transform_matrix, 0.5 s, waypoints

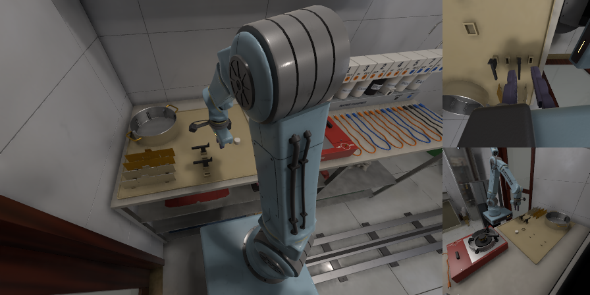R 436 88 169, 0 0 -100, -98 -19 0, 23. Base. Head -12 51. Camera 15 168 647, 62 -13 -77, -21 -98 0
matrix: 0.189 -0.982 0.001 0.436 -0.982 -0.189 -0.002 0.088 0.002 -0.001 -1.000 0.169; gripper: 0.023
base: 0.000 0.000 0.000
head: -0.208 0.882

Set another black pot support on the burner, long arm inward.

matrix: 0.005 -1.000 0.002 0.436 -1.000 -0.005 0.001 0.154 -0.001 -0.002 -1.000 0.106
